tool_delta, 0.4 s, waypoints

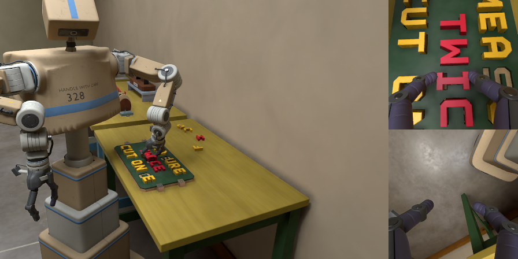R -434 600 814, 0 100 0, 21 0 98, 59, tips 0 -38 146, 0 37 146. L -177 673 1376, -26 82 51, 88 -1 47, 44, tips 0 30 146, 0 -31 146. Base. Camera 701, 2 36 93, 100 -5 0

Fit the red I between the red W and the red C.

R500500500500500498501t500500500i500501500 L496503504500500500485t500486496i500521494 B500500500
